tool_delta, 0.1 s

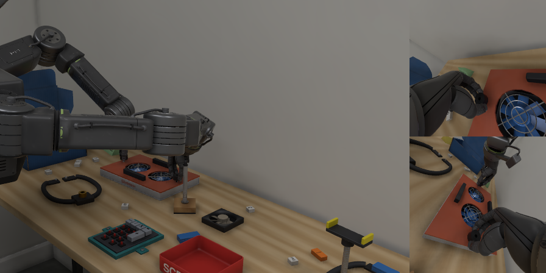R -66 580 1388, 0 100 0, -52 0 85, 18, tips 13 23 104, 20 54 105, 5 54 105, -9 36 47, -18 35 43. L -247 578 1540, 0 100 0, 20 0 -98, 18, tips 13 -25 104, 20 -56 105, 6 -55 105, -9 -36 47, -18 -35 43. Base. Camera 629, 1 31 95, 100 -3 0

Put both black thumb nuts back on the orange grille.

R499500502500500500485t500517495i498491497m500492497r500500499l501499501 L499501503500500500485t501483494i499509497m500509497r500500500l500500500 B500500500
